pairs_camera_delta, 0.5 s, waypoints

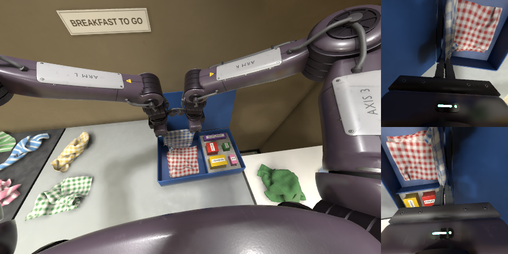R 11 12 622, -2 50 87, -15 -86 49, 3. L -124 29 609, -2 50 87, 15 86 -49, 3. Base. Head -8 52. Camera 671, 0 -61 -79

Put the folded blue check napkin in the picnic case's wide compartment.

R: position x=+14 y=+137 z=+16 rotation rx=-5.8 ry=+1.0 rz=-0.7 grip=-3 | L: position x=+14 y=+137 z=+16 rotation rx=-5.7 ry=+0.3 rz=-0.5 grip=-3 | base forward=+0 left=+0 turn_left=+0.0
